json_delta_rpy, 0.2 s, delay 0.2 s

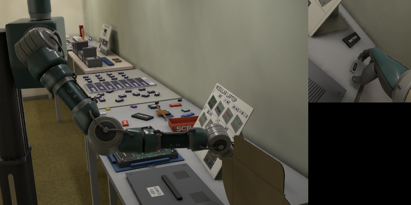R 671 -263 49, 3 -6 -100, 91 42 0, 61, tips 15 9 124, 24 85 125, 6 85 125, -10 40 67, -21 39 60. Base. Camera 345 -1476 704, 5 96 -28, 100 -6 -4

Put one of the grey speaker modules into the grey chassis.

{"arm": {"position": {"x": 2.4, "y": 0.4, "z": -11.1}}}
